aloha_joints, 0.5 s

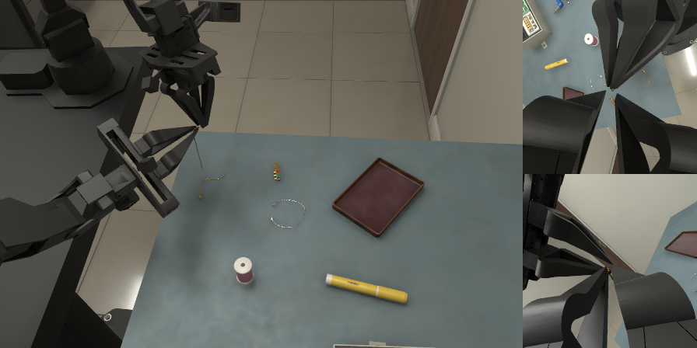R joints 66 38 85 33 -39 -175, 399 118 205, 70 72 3, 62 -58 -53, 4. L joints 44 13 82 -1 68 90, 416 138 218, 23 -19 -95, -68 67 -30, 13. Camera 556 -312 633, -9 63 -77, 100 6 -7
[0.761, 0.232, 1.425, -0.026, 1.183, 1.568, 0.19, 1.151, 0.660, 1.480, 0.574, -0.686, -3.055, 0.06]

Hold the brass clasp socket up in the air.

[0.714, 0.288, 1.517, -0.024, 1.164, 1.826, 0.19, 1.153, 0.492, 1.776, 0.500, -0.810, -3.025, 0.00]
